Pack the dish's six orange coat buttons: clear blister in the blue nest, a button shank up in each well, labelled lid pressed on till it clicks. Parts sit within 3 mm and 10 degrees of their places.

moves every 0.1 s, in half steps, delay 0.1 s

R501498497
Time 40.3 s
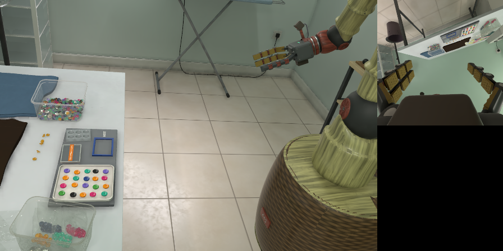C534 R577613521411546495493476403132e631497465

B504498500
B513493500
B525486500
B536480500
B542477500
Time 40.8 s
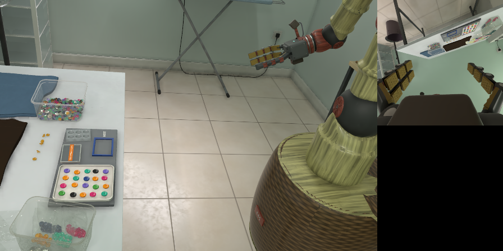C534 R571613523411545495493476403132e626497467

R496498501 B542477500
B537480500
B528485500
B516492500
hold
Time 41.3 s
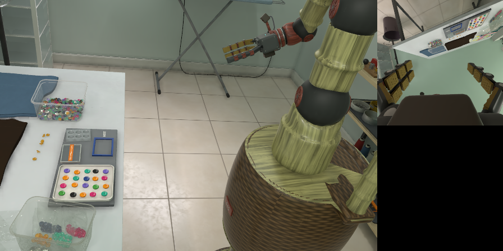C534 R549613530411546495493476403132e605497473

hold
hold
hold
R479504494499496496460
R464510486502492492460
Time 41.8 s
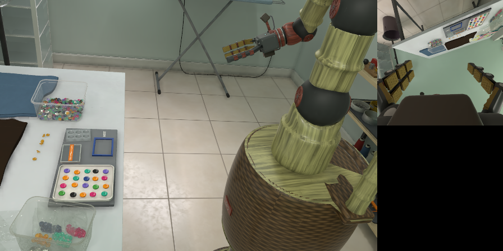C534 R550613530411546495493476403132e604497473

R436518475504488485460
R413526467507484481500
R391532459508480476460
R383536458509480474460
R379538458513482477460
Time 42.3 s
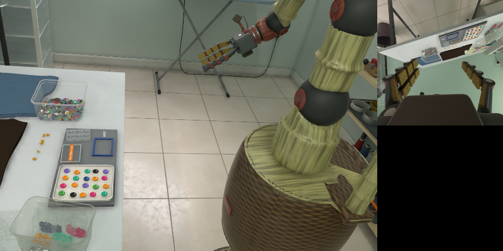C534 R529620523421560485503480402106e595496472

R380542457514484478462
R380542457517486482500
R381542459516488484500
R384544459516488484500
R384546459518490483500
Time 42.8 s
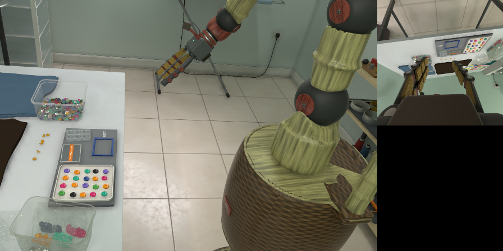C534 R497632513435575484514491401063e578497470

R382548460513490479500
R382548460508490476500
R386550465506490469500
R390548465510490465500
R396548466512492461500
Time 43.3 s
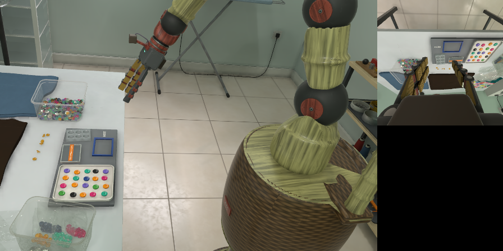C534 R467646503457589485523495403063e554504472

R401546467514494460500
R405552469515496461500
R399560471516496463500
R400568473517498467500
R408572477512498478500
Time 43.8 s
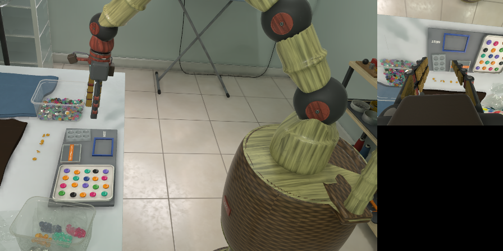C534 R441660495492600495526497404063e524520468

R431564483507500488500
R460550491
R482528498
R494510499
hold
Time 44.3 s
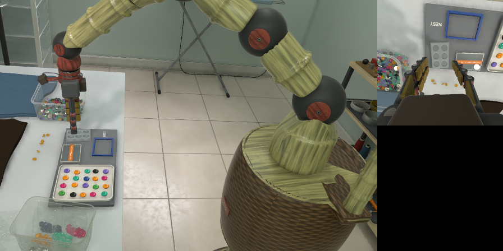C534 R427674492501600500526499404063e507540466

hold
hold
hold
R504494499
hold
hold
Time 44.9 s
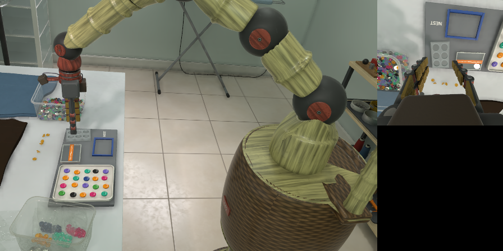C534 R427674492500600500526499404063e506541466

hold
hold
R512502499503502501500
R519508499503504501500
R522520500
R516526502
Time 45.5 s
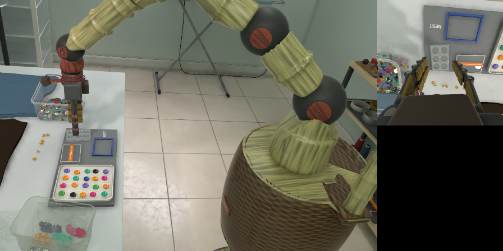C534 R429676492500600501525501403063e507540466

R512528499
R504520499
R502510499
R503506498500500500485
hold
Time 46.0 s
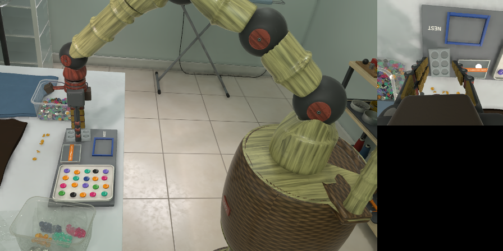C534 R431682493500600501525500403063e506543467

hold
hold
hold
hold
hold
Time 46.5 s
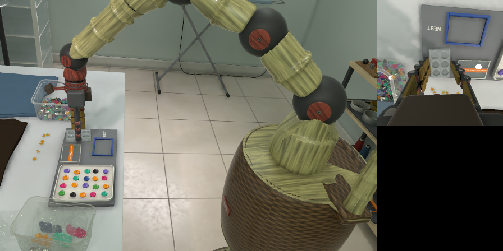C534 R431682493500600500525500403054e506543467

hold
R502496499500500500492
R502484499
R503474498500496500500
R509470496500482500500
R521476491500464500500
R532482486500446500500
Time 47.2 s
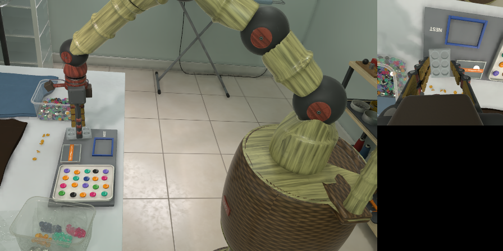C534 R432678492500600500532500405053e507540467

R540488481500434500500
R543492478499428498500
R543494478499428498500
R544496480499428498500
R546498479500426500500
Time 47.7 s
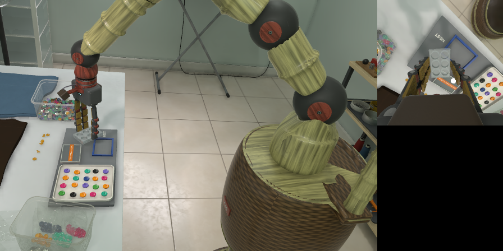C534 R441677488500600500580500440053e512533464

R546498479500426500500
R543500478500428500500
R540504481501434497500
R533506485501444497500
R524508489499460498500
